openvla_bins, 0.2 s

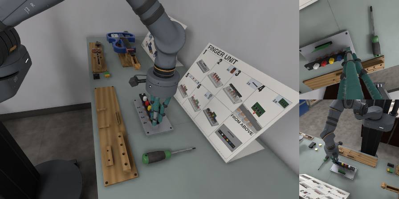R 23 75 596, -9 78 62, 66 51 -55, 19. Base. Camera 493, 8 -78 -62

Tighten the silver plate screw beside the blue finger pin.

128 128 127 137 56 72 37 128 128 128
